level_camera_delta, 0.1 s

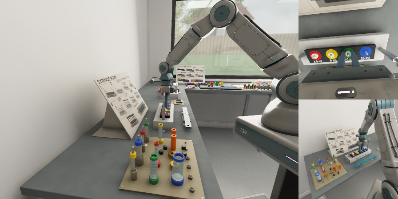R 100 264 836, 1 100 0, 16 0 99, 17. Camera 338, 0 26 96, 100 1 0

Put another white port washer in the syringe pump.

R500501500500500500519
